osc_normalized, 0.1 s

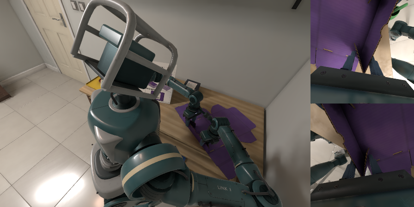R 429 -82 55, 0 10 -100, 99 -15 -1, 38. L 425 70 55, 0 -9 -100, -99 -15 1, 40. Base. Camera -11 -340 776, 29 65 -71, 92 -38 3

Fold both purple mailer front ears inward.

[-0.001, -0.003, 0.000, 0.000, 0.000, 0.000, 0.34, 0.000, 0.000, 0.000, 0.000, 0.000, 0.000, 0.33, 0.000, 0.000, 0.000]
